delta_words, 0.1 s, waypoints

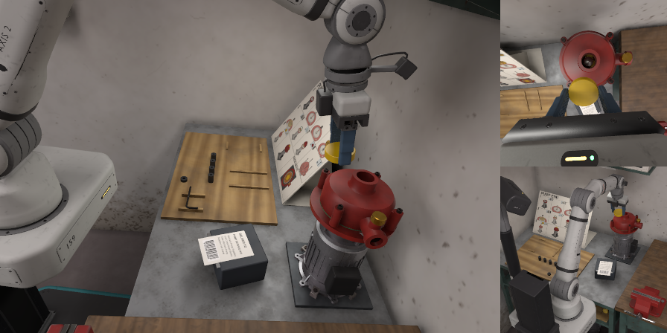R 197 280 474, 20 98 0, 2 0 -100, 54. Base. Camera 637, 6 58 81, 99 -11 0

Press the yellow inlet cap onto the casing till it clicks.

R right 60 down 20 near 12 tipleft 8 close 10 B499500500
